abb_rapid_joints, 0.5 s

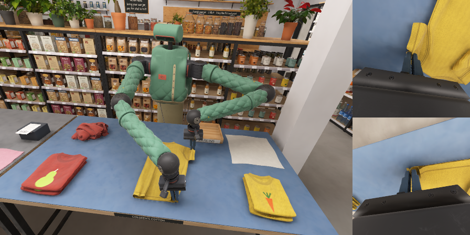R joints 79 1 -88 46 -92 76 -136, 984 160 23, -1 18 -98, 0 -98 -18, 5. L joints 85 53 -98 119 79 -83 67, 666 232 62, 2 6 -100, 0 -100 -6, 4. Torso joints 651. Base. Camera 1469 174 711, -87 -6 -49, -9 99 5
T_ROB_R: MoveAbsJ [79.2,0.5,-88.2,45.9,-91.6,76.0,-135.8], vmax, fine, tool0;
T_ROB_R: g_MoveTo 5.2;
T_ROB_L: MoveAbsJ [85.2,53.1,-98.5,118.8,78.6,-83.2,67.2], vmax, fine, tool0;
T_ROB_L: g_MoveTo 4.3;
Set_torso [650.5];
Set_base [0.0,0.0,0.0];

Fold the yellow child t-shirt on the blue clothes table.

T_ROB_R: MoveAbsJ [76.2,7.2,-82.0,53.1,-87.2,69.6,-138.6], vmax, fine, tool0;
T_ROB_R: g_MoveTo 6.9;
T_ROB_L: MoveAbsJ [88.5,42.6,-98.8,119.0,77.5,-91.7,77.5], vmax, fine, tool0;
T_ROB_L: g_MoveTo 6.1;
Set_torso [652.5];
Set_base [-0.1,-0.1,0.0];
